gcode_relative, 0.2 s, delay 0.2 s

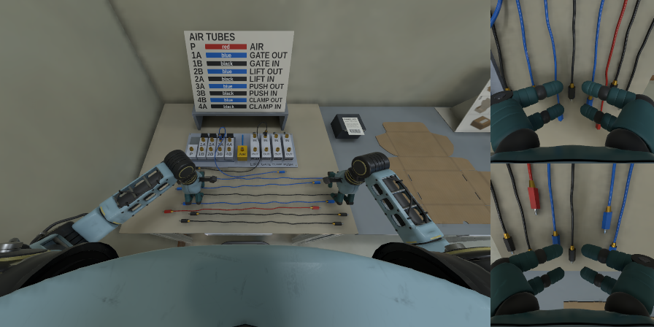R 351 -361 43, 0 0 -100, 100 1 0, 21, tips 19 -19 109, 19 19 109, -19 19 109, -19 -19 109. L 352 189 43, 0 0 -100, -100 -2 0, 21, tips 19 19 109, 19 -19 109, -19 -19 109, -19 19 109. Base. Head 0 60. Camera 119 -1 680, 50 0 -87, 0 -100 0

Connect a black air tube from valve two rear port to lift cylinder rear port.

T1 G91 G1 X-0.4 Y2.4 Z-12.7 A-0.9 B0.0 C0.2 S19.0
T1 M100 (thumb) 0.0 1.4 0.0
T1 M100 (index) 0.0 -1.2 -0.3
T1 M100 (middle) 0.0 -2.4 -0.2
T1 M100 (ring) 0.0 1.8 0.1
T2 G91 G1 X-0.3 Y-1.2 Z-12.4 A1.1 B0.1 C-1.1 S18.4
T2 M100 (thumb) 0.0 -2.4 -0.1
T2 M100 (index) 0.0 2.2 -0.2
T2 M100 (middle) 0.0 2.7 -0.7
T2 M100 (ring) 0.0 -2.2 -0.7
